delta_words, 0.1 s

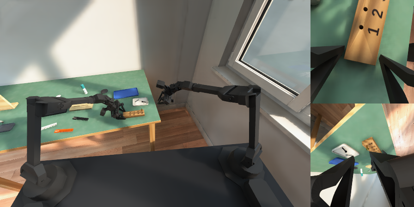R 23 579 615, -63 77 13, -16 3 -99, 29. L -234 697 588, 47 88 6, 17 -2 -98, 66. Camera 710, 0 70 72, 100 0 0

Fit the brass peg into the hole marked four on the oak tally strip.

R close 1 L left 11 up 16 tipaway 0 close 1
